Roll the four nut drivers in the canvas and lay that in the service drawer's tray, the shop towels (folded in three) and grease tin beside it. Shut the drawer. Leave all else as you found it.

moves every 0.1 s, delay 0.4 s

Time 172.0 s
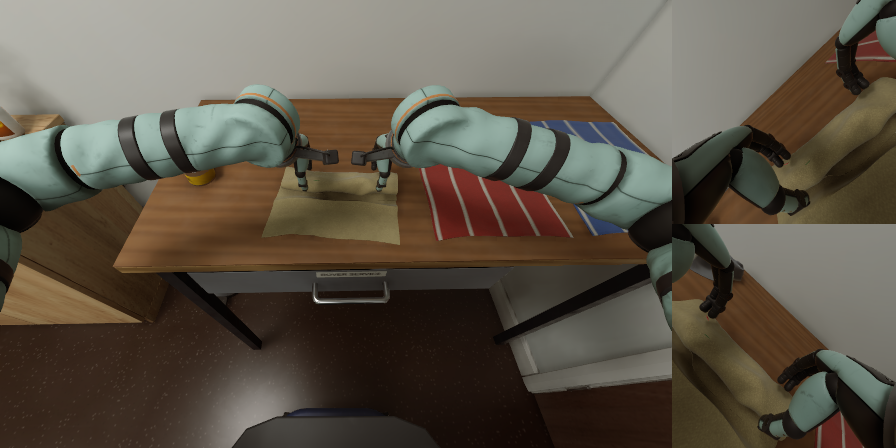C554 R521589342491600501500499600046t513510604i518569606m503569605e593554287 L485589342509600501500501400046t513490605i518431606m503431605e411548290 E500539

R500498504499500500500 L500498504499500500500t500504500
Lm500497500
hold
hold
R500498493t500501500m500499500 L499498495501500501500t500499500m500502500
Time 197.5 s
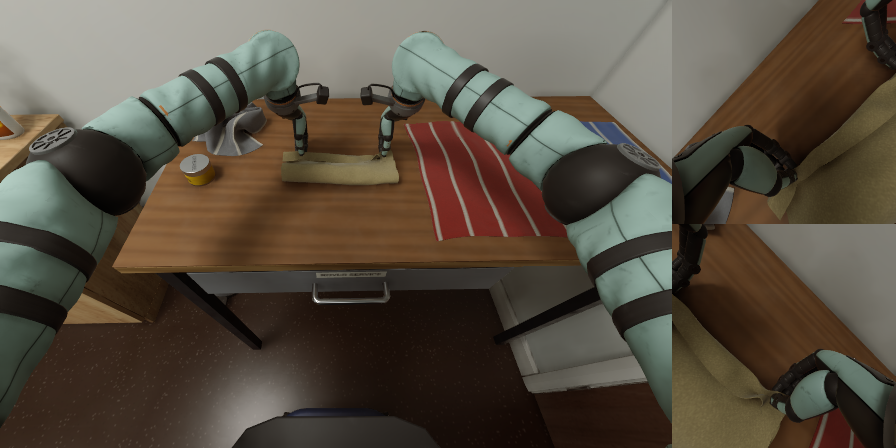C554 R527595365495594466502534594000t514537602i518548605m504547604e571551295 L481595365504594466498466406000t513462603i519452605m503454604e436548296 E500539

R500497498502500500500t500505498i500495498 L500498498502499500500t500504501i499501500m500498501
R501497498503499500500t500502499i500496499m500499500 L500497498503500500500t499509501i499497500m500495501
R500497498503499500500t499495501i500501500m500502501 L499497497503500500500t500509502
R500497498503500500500t499489502i500505501m500506501 L500497497503499500500t500510501i500494500m500494500
R500497498504500500500t499491502i500504501m500504501 L500497498504499500500t500505501i500497501m500497501
R500496498504499500500t499490501i500507500m500507500 L500497498504500500500t500506500i500495500m500495500
R500495497504499500500t500496500i500502500m500502500 L499496497504500500500t500503500i500497500m500498500
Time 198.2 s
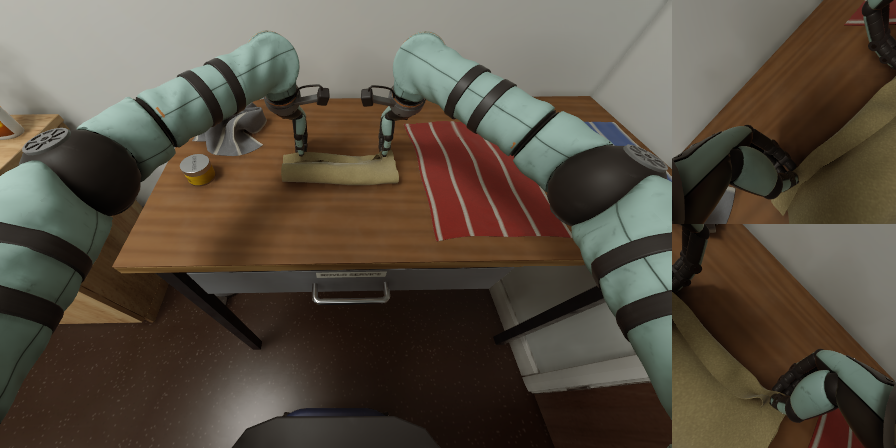C554 R527594365495595470501531595000t514536603i518548605m504548605e573552294 L481594365505595469499470405006t513469604i518451605m503450605e434548296 E500539

R500494497505500500500t500494500i500506500m500506500 L499495497505499499500t500505500i500495500m500495500
R498493497506500501500t500498500i500502500m500502500 L501493497506499499500t500502500i500498500m500498500
R497490497507500501500t500494500i500506500m500506500 L501491497507500499500t500505500i500495500m500495500
R496488497508500501500t500498500i500502500m500502500 L502489496508500499500t500502500i500498500m500498500
R495489496508500501500t500494500i500505500m500505500 L502489495508500499500t500506500i500495500m500495500
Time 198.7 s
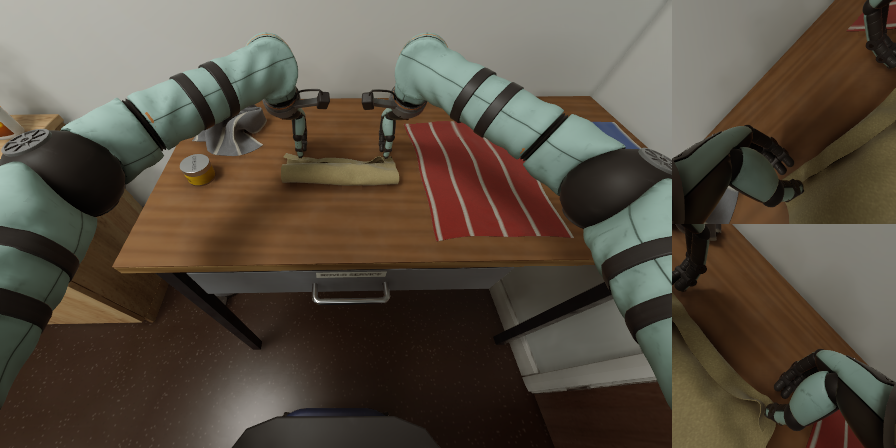C554 R527593364495598479500521598020t513523604i518556605m504556605e577552293 L481593365506598479500479402021t513477604i518444605m503444605e429547295 E500539

R495490495509500501500t500498500i500502500m500502500 L503490494509500499500t500502500i500498500m500498500
R494491493510500501500t500494500i500505500m500505500 L504492492510500499500t500506500i500495500m500495500
R492492491510500501500t500498500i500502500m500502500 L505492490510500499500t500502500i500498500m500498500
R491494488510500501500t500494500i500505500m500505500 L505493489510500499500t500506500i500495500m500495500
R491495487510500501500t500498500i500502500m500502500 L505494488510500499500t500502500i500498500m500498500
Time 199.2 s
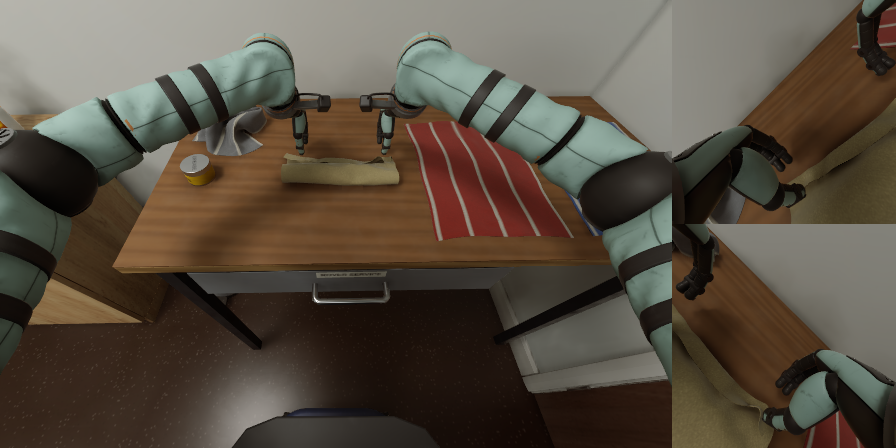C554 R525588364494600493500507600030t512518604i518561605m504561605e582552292 L482589364507599493500493400030t512482604i518439605m503439605e422546294 E500539

R492496488508500501500t500495500i500504500m500504500 L504495489508500499500t500505500i500496500m500496500
R494497491506500501500 L503496492506500500500i500497500
R497498495
R499498498501500500500
hold
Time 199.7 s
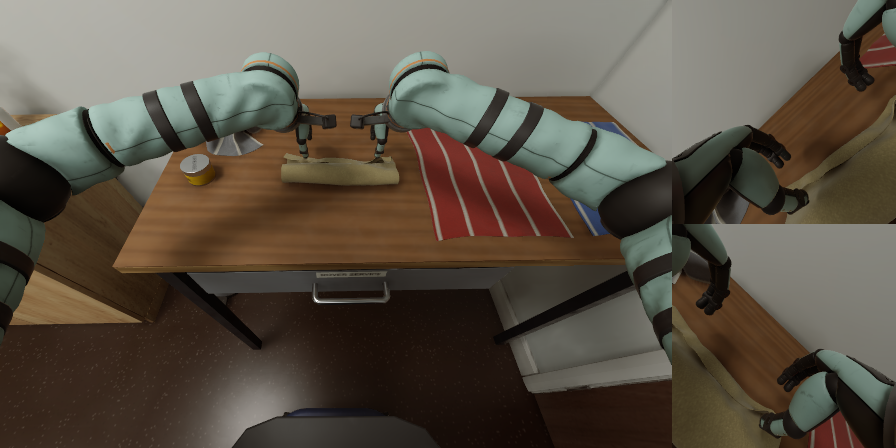C554 R520586359492599512500488599041t512513604i518566605m504566605e587553290 L485586359509599513500513401041t512487604i518434605m503434605e416547292 E500539

L500498498
hold
Rt501501500 Lt500499500i500501500
R502500499 L498500500
R503503500t500502500i500499500m500499500 L496503500
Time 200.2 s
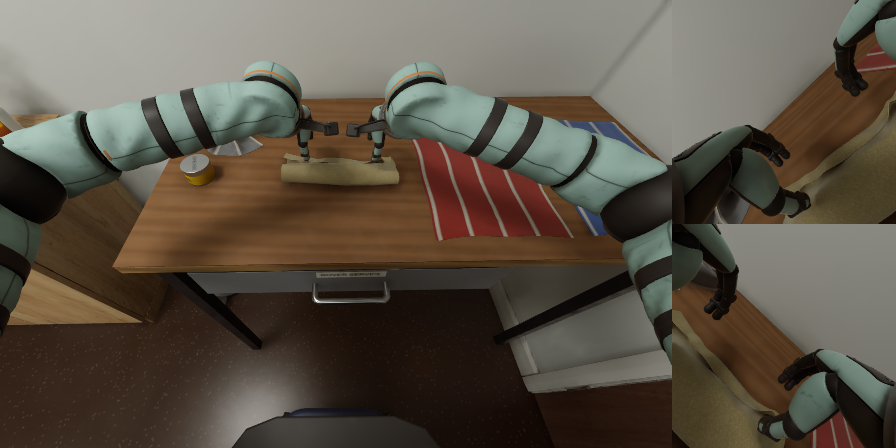C554 R520585358492599514500486599044t512511604i518567605m504568605e588554290 L485586359509599514500514401044t512489604i518432605m503432605e416547292 E500539

R505506501500500499500t500506500i500497500m500498500 L494505500500500501500t501495500i500503500m500502500
R506507501t500501500i500498500 L493506501t500498500i500502500e499501500
R505507501500500499500t500503500i500498500 L494507502500500501500t500496500i500503500
R504507502t500499500i501500500 L495506503t500501500i499500500
R502506503t500499500i500501500 L497505504t500501500i500499500
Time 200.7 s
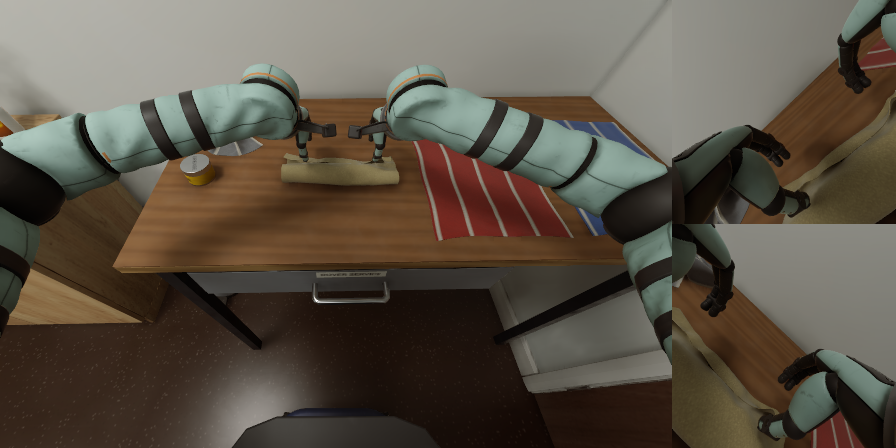C554 R521587358492599514500486599041t513513604i518566605m504567605e588555289 L484587359508599514500514401042t512488604i518434605m503433605e415548292 E500539

R501504505i500501500 L499505505i500499500
R500503507 L500504506
R500503507 L501503506
R499503507 L500503507
R500502508 L500502508
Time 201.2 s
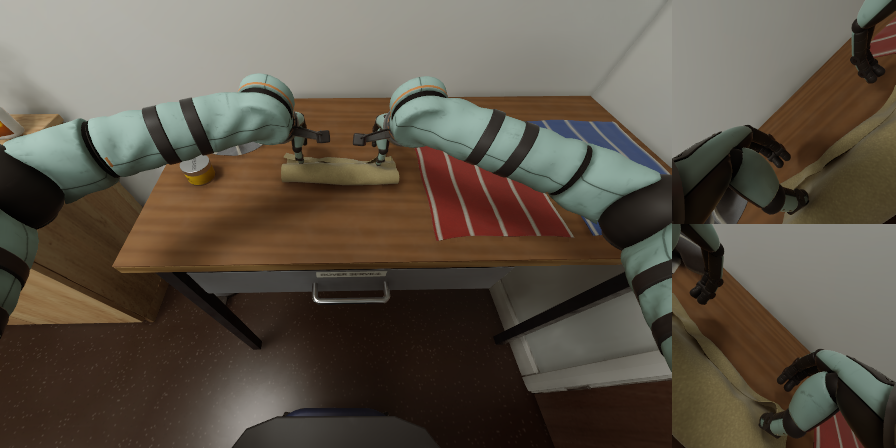C554 R523591361493599514500486599040t513514604i518566605m504566605e588557289 L482591362507599514500514401039t512487604i518435605m503434605e415549292 E500539

R500501508 L500501508
R500501508 L500501508
R500501508 L500501509
R500501508 L500501509
R500501509 L500500509
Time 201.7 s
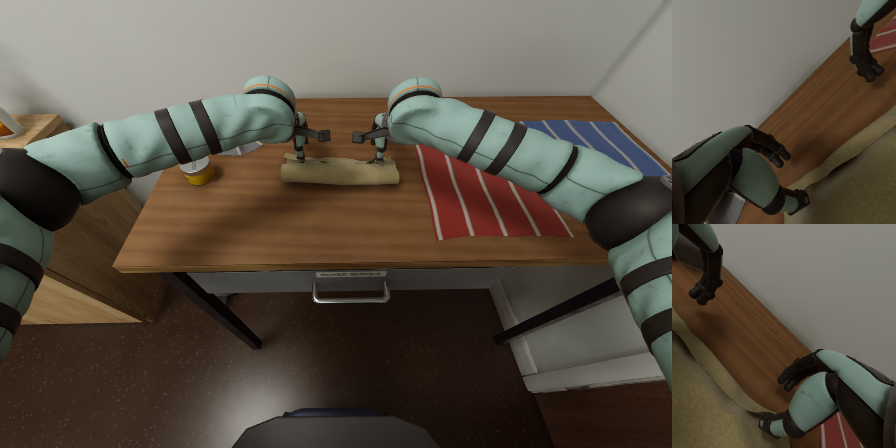C554 R523594366493599514500486599040t513513604i518566605m504566605e585558290 L482594366507599513500513401040t512487604i518435605m503434605e418550292 E500539

R499500509 L500500509
R499499508 L499499509
R500499508 L499499508
R501499509 L500498508
R500498509 L500497508
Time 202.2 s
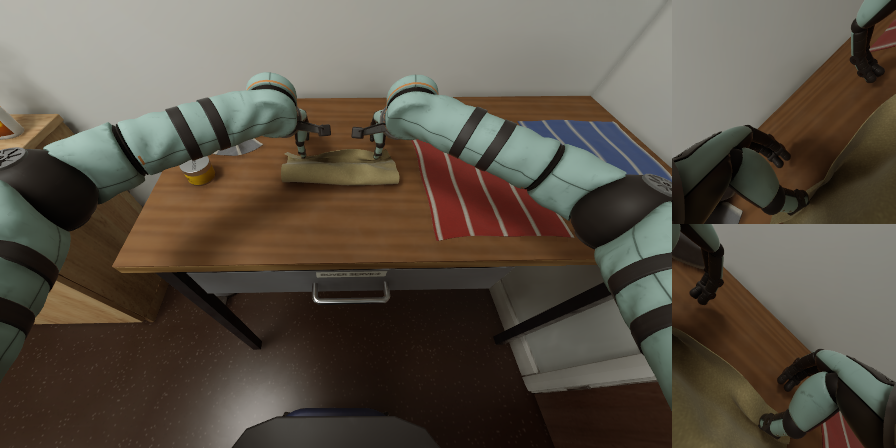C554 R523595372493599514500486599040t513513604i518566605m504566605e582558291 L482595373507599513500513401040t512487604i518435605m503434605e422551293 E500539

R500497507 L500497507
R500496505 L500496504
R499493502 L501493501
R498489499 L502489499
R497485497 L503484498
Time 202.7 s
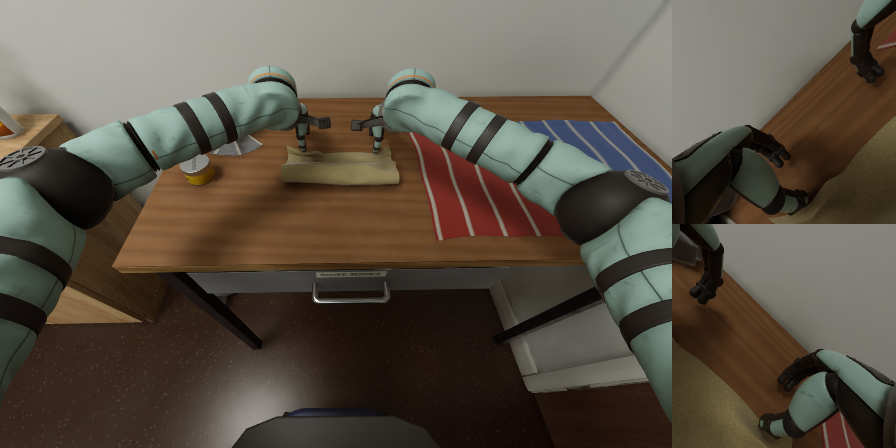C554 R523595377493599514500486599040t513513604i518566605m504566605e578558292 L482595378507599513500513401040t512487604i518435605m503434605e426552294 E500539

R497483497 L503482497
R498484498 L502484497
R498488498 L501488498
R499493498
L500496498
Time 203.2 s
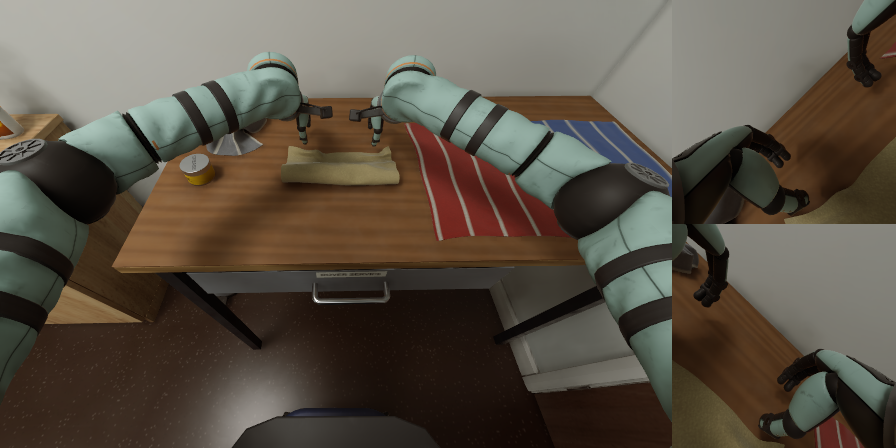C554 R522590377493599514500486599040t513513604i518566605m504566605e577555293 L483589378507599514500514401040t512487604i518435605m503434605e427549295 E500539

hold
L500498499
hold
hold
R499486495501501498500t500501500i500499500m500499500 L497487494500500502500t500501500i500499500m500499500
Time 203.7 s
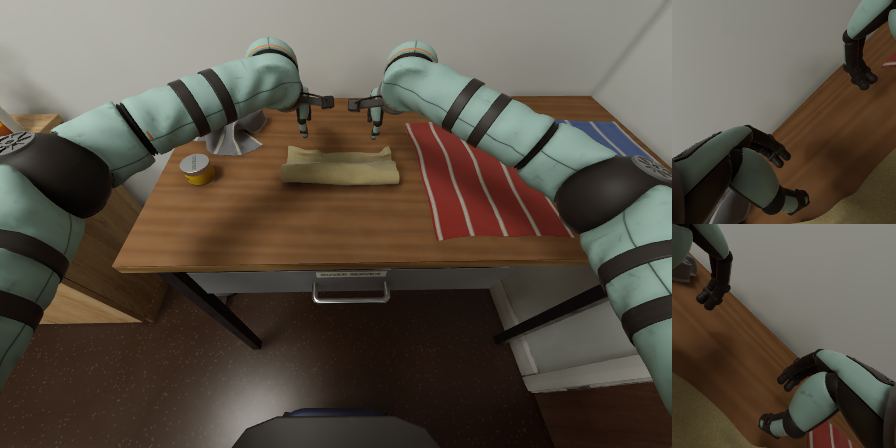C554 R521587377493599514500486599040t513513604i518566605m504566605e576554293 L483586377507599514500514401040t512487604i518435605m503434605e427548295 E500539

R497474491503501496500t500502500i500497500m500497500 L494476490500499504500t500502500i500498500m500498500e497485499
R495469486505501496500t500504500m500498500 L491468486500499505500e493480498
R495471481505501496500t500502500m500498500e504486500 L489466483500500505500t500502500i500497500m500498500
R494482478506500497500t500503500i500498500 L484472479t500502500i500498500
R491494474507500498500t500507499i500495499m500497499 L478478476t500503500i500498500m500498500
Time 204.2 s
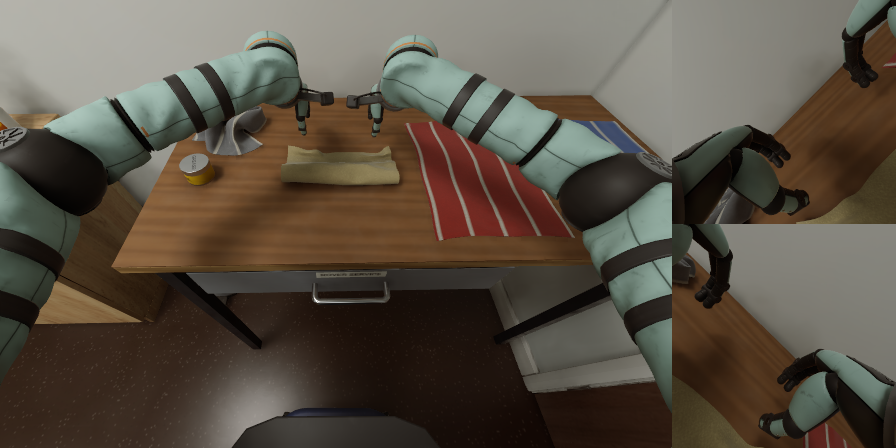C554 R521582375496599516500484599038t513514604i518565605m504565605e577552293 L482582376504599514500514401041t512487604i518434605m503434605e425544294 E500539

R489500469509500499500t500501500i500499500m500499500 L472482471498500500500
R488501465510500500500 L467483466i500498500m500498500
R487500461510500500500 L464484463497500500500t500502500i500498500m500498500
R486501460510500500500m500499500 L464486463i500498500m500498500
R487501464509500500500e498509500 L466488466497500500500
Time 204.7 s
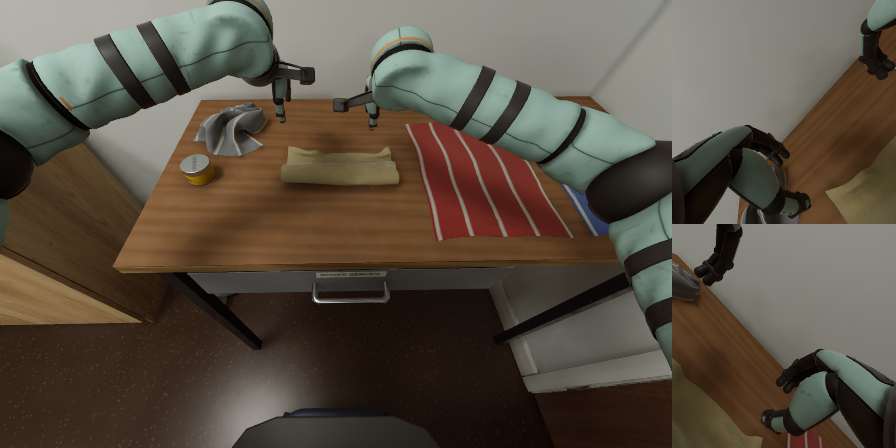C554 R517574363501595530500470595029t513520604i518560605m504562605e582549292 L472568364500599514500514401047t512491604i518431605m503431605e412536290 E500539

R489502469508500500500e496508500 L470490471497499500500t501501500i500499500m500499500
R492501477506500500500e496507500 L478493478497499500500i500499500
R495500484503500501500i500499500 L486495485
R498500492 L494497492t500501500
R500499497501500500500
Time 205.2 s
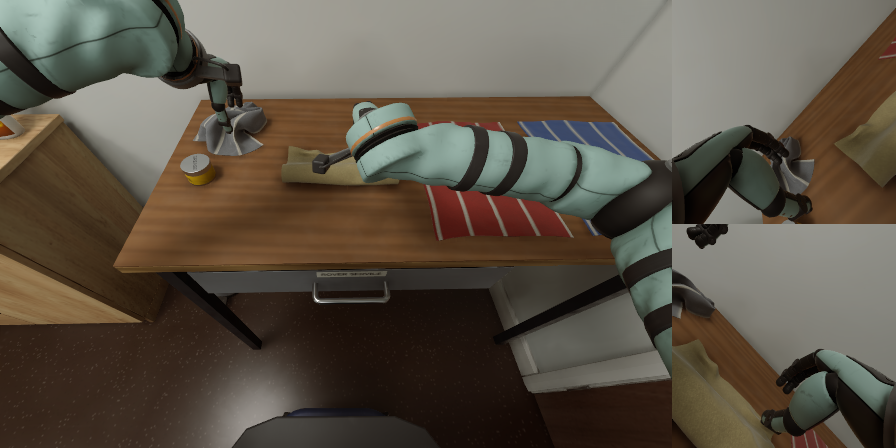C554 R510575345501588547500453588032t513517604i518562605m504561605e584555292 L453561346500599511500511401051t512492604i518429605m503429605e392531276 E500539

hold
hold
hold
hold
hold
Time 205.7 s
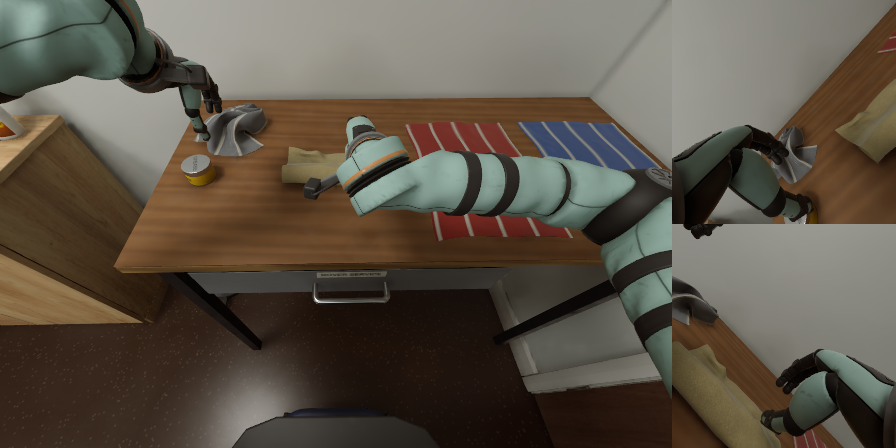C554 R508576341500586550500450586031t513517604i518561605m504561605e583557291 L449561343500600509500509400052t513493605i518428605m503429605e388530272 E500539

L501498500
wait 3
B497500500
B487500500
B474500500
B461500500
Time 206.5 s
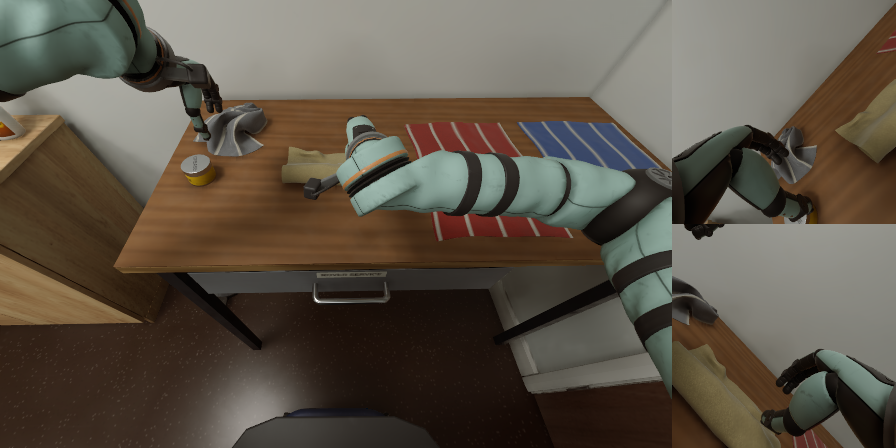C554 R508576341500586550500450586031t513517604i518561605m504561605e583556292 L450561343500600509500509400052t513493605i518428605m503429605e389530273 E500539

B451500500
B444500500
L501499499 B440500500
B440500500
B444500500
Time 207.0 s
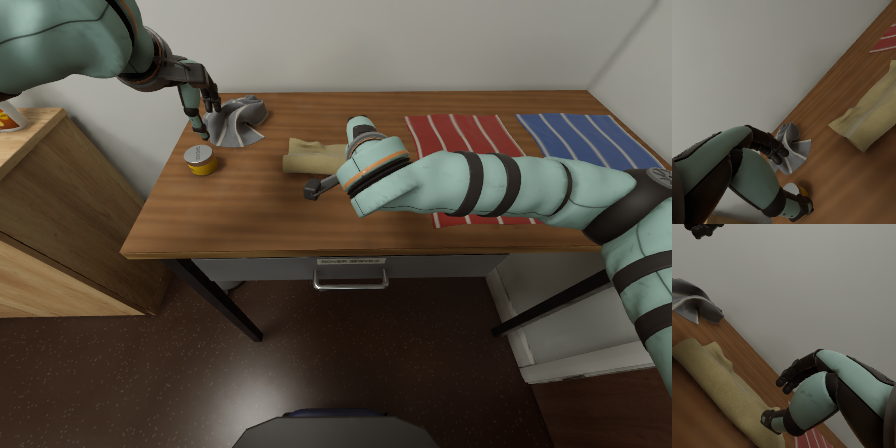C555 R509576340500586550500450586031t513517604i518561605m504561605e583556287 L449561342500600509500509400052t513493605i518428605m503429605e388529268 E500539

B452500500
B462500500
B474500500
B488500500
hold
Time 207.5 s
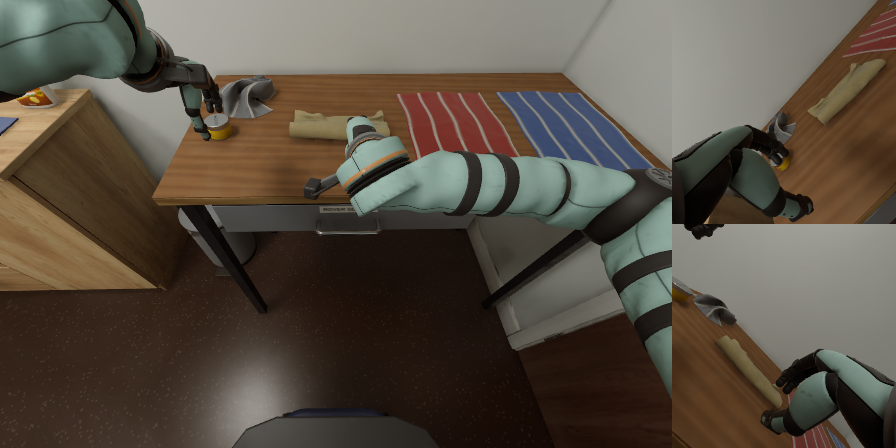C554 R508575342500586551500449586031t513517604i518561605m504561605e583557293 L450560343500600510500510400052t513493605i518428605m503429605e389530274 E500539

hold
hold
R500496495500500500500
hold
hold
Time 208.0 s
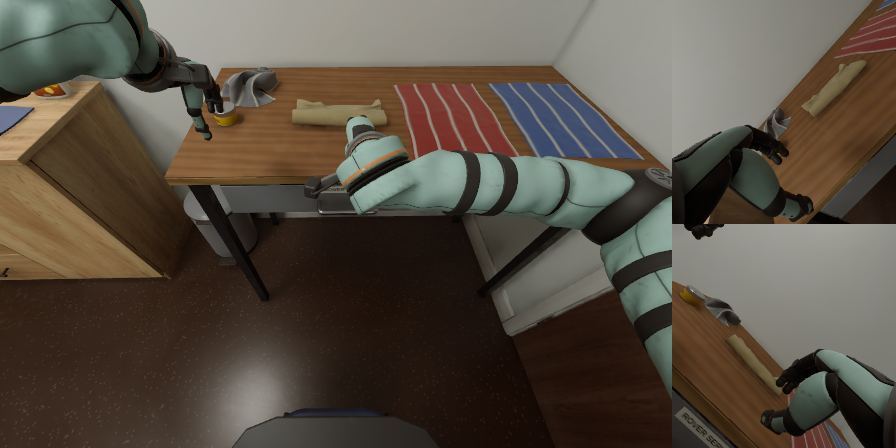C554 R509576342500587550500450587031t513517604i518561605m504561605e583557292 L450561344500600509500509400052t513493605i518428605m503429605e389530273 E500539

R501499500
hold
hold
R501506497501500500500
R501515496502500500500
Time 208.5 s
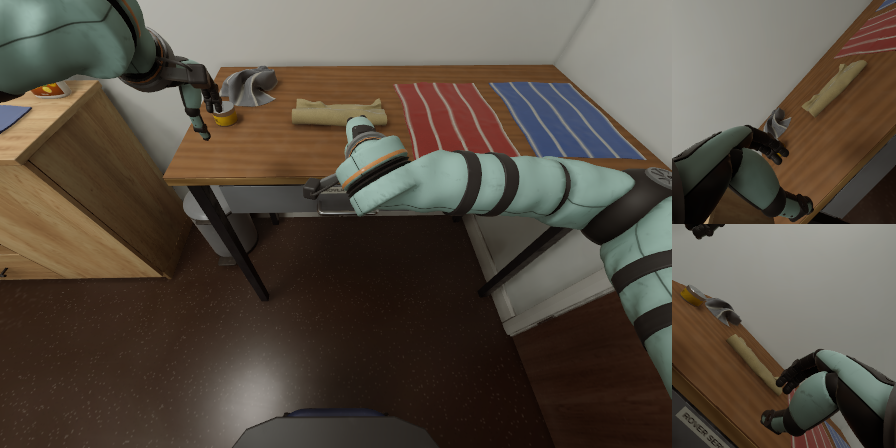C554 R508576341500587550500450587031t513517604i518561605m504561605e583557292 L450561343500600509500509400052t513493605i518428605m503429605e389530273 E500539

R500528496503500500500
R500539495504500500500e501522495
R501546494505500500500e500524494
R501548494506500500500e499526492
R501546494505500500500e498525492
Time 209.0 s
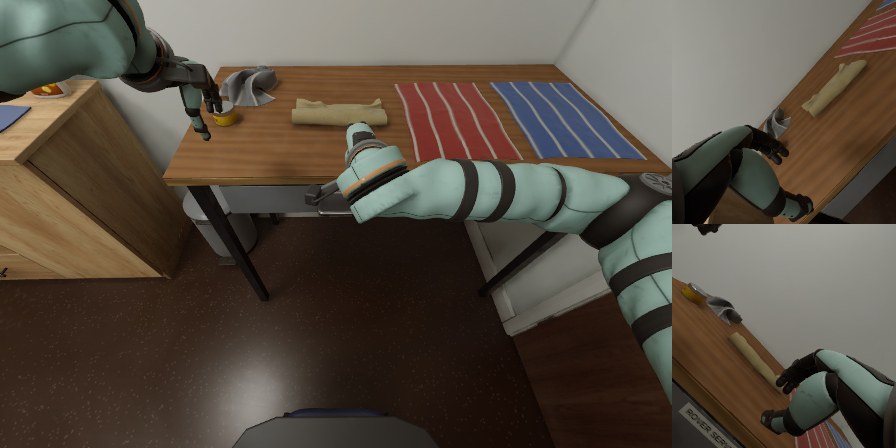C554 R508583340500585552500448585031t513517604i518561605m504561605e583562291 L450561343500600509500509400052t513493605i518428605m503429605e389530273 E500539

R501542494504500500500t500501500e497521493
R501532495503500501500e497516495
R500520497503500501500
R500509498
hold
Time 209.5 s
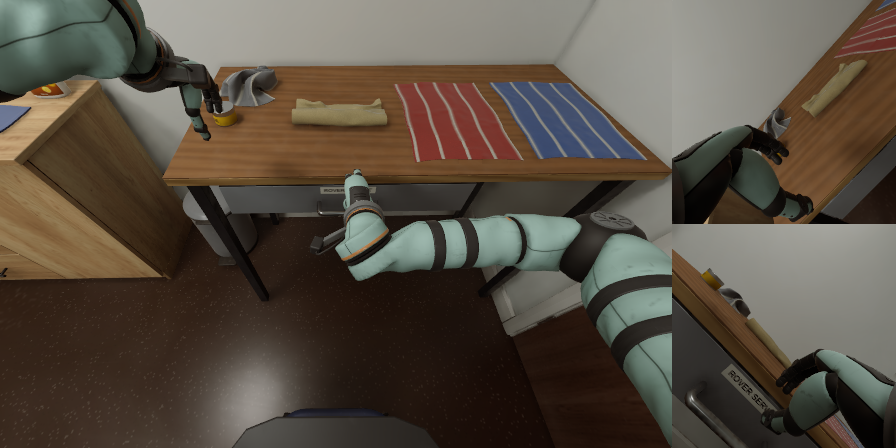C554 R509606338501581559500441581031t513517604i518561605m504561605e582575287 L450561343500600509500509400052t513493605i518428605m503429605e389530273 E500539

R501499499
hold
hold
R501501502
R501504504
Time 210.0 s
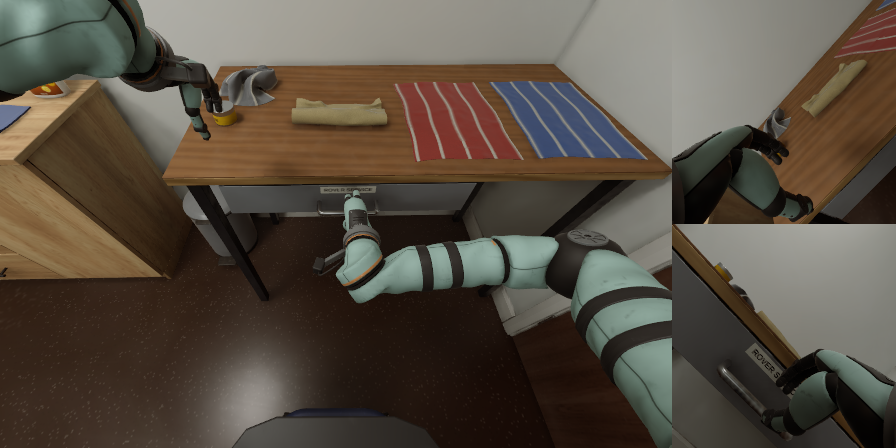C554 R509614337500579562501438579030t513518604i518561605m504561605e582578285 L450561343500600509500509400052t513493605i518428605m503429605e389530273 E500539

R500508507
R500512510
R501513511
R501513510
R501510508e494497503
R501506505e495496503
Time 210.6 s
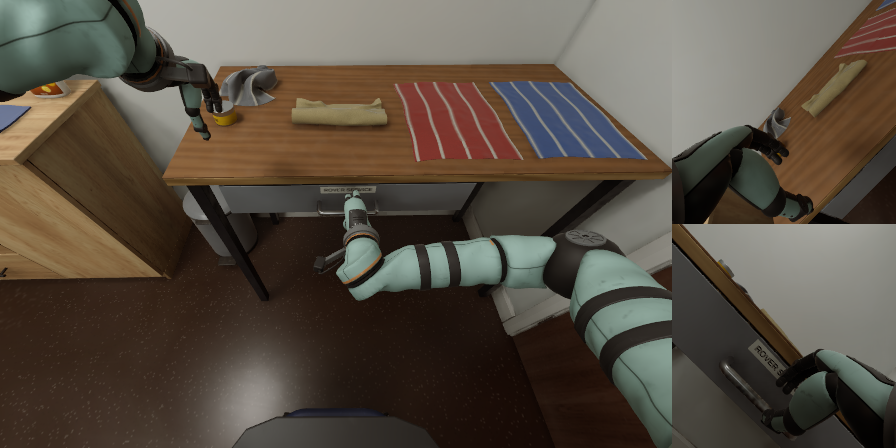C554 R509618340500579562501438579030t513518604i518561605m504561605e580579286 L450561343500600509500509400052t513493605i518428605m503429605e389530273 E500539

R500501502e497498501
Re499500500
hold
hold
Rt500505500i500495500m500495500
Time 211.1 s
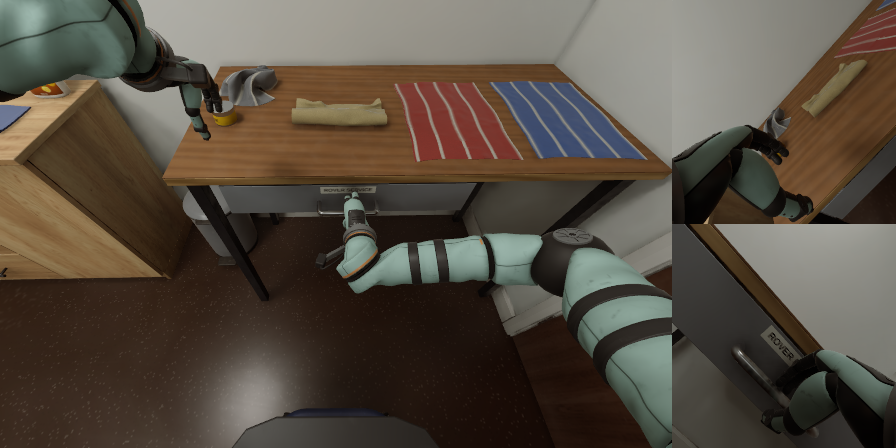C554 R509624345500579562501438579030t513518604i518561605m504561605e578578286 L450561343500600509500509400052t513493605i518428605m503429605e389530273 E500539

hold
Ri500495500m500495500
Rt500504500i500496500m500495500
Rt500507498i500495499m500498499
Rt500501500i500498500m500498500
Rt500504499i500497499m500498499
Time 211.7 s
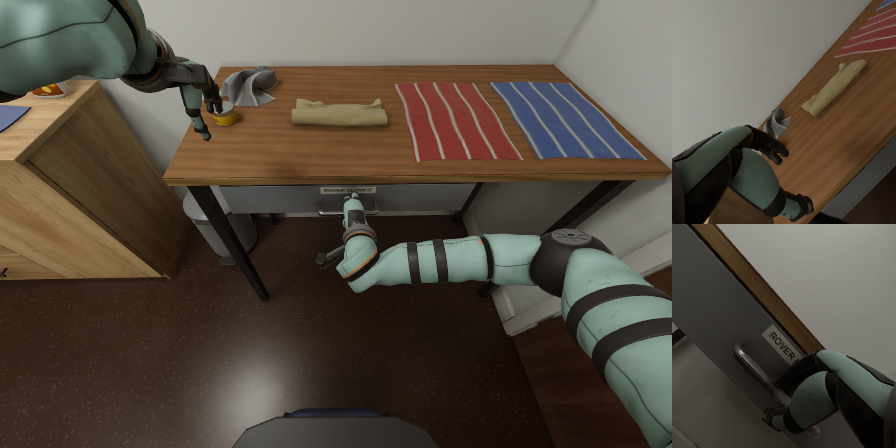C554 R509624345500579562501438579022t513522604i518557605m504557605e578579286 L450561343500600509500509400052t513493605i518428605m503429605e389530273 E500539

Rt501511497i499492498m500495499
Rt500502500i500496500m500496500
Rt500500501i500498501m500497501
Rt500494502i500499502m500497501
Ri500497501m500496501
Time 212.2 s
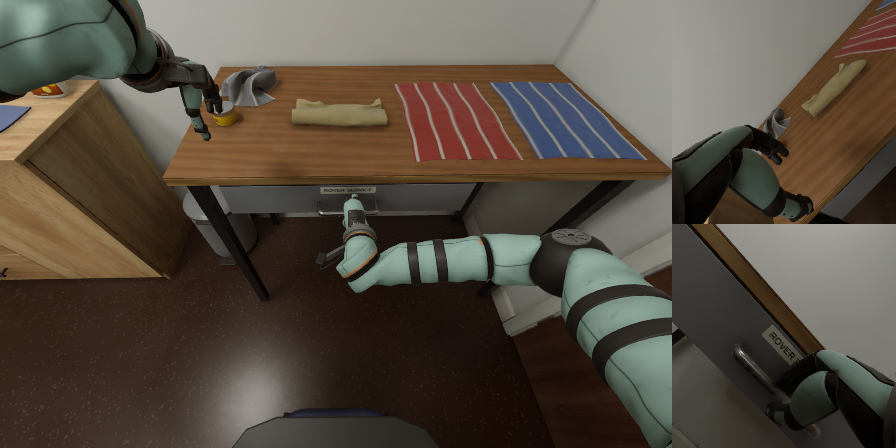C554 R509624345500579562501438579010t513529603i518550604m504552604e578579286 L450561343500600509500509400052t513493605i518428605m503429605e389530273 E500539

Ri500494500m500495500
Ri500494499m500495500
Rt500508498i500495498m500498499
Rt501519494i499488494m500496497
Rt503529487i498482490m500493495
